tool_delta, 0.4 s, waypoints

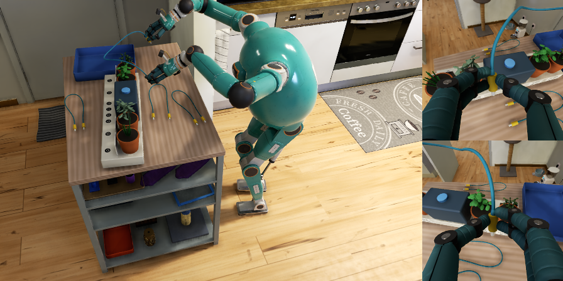R -281 979 1714, -77 56 -30, -37 -2 93, 6, tips 0 -11 144, 12 11 146, -12 12 146. L -239 977 1384, -82 56 11, 13 0 99, 6, tips 0 12 144, 12 -10 146, -12 -11 147. Base. Camera 1293, 2 70 71, 100 -2 0

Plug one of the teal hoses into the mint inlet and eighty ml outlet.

R500499499500500500494t500529482i500476488m500475487 L500500499500500500494t500470481i500524488m500527486 B485514471
